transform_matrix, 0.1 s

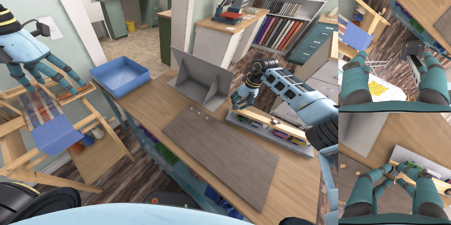R 594 -318 104, 0 0 -100, -4 -100 0, 11, tips 19 -14 131, 19 13 131, -19 14 131, -19 -14 131. L 363 360 363, 0 0 -100, 0 -100 0, 112, tips 19 66 131, 19 -66 131, -19 -66 131, -19 66 131. Base. Camera 129 8 577, 62 7 -78, 11 -99 0
right matrix: 0.999 -0.040 -0.002 0.594 -0.040 -0.999 0.002 -0.318 -0.002 -0.002 -1.000 0.104; gripper: 0.011; thumb: 0.019 -0.014 0.131; index: 0.019 0.013 0.131; middle: -0.019 0.014 0.131; ring: -0.019 -0.014 0.131
left matrix: 1.000 0.001 0.000 0.363 0.001 -1.000 0.000 0.360 0.000 0.000 -1.000 0.363; gripper: 0.112; thumb: 0.019 0.066 0.131; index: 0.019 -0.066 0.131; middle: -0.019 -0.066 0.131; ring: -0.019 0.066 0.131
base: 0.000 0.000 0.000

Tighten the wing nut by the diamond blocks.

right matrix: 0.999 -0.040 -0.001 0.594 -0.040 -0.999 0.002 -0.318 -0.001 -0.002 -1.000 0.102; gripper: 0.003; thumb: 0.019 -0.010 0.131; index: 0.019 0.008 0.131; middle: -0.019 0.010 0.131; ring: -0.019 -0.010 0.131
left matrix: 1.000 0.001 0.001 0.363 0.001 -1.000 0.000 0.360 0.001 0.000 -1.000 0.363
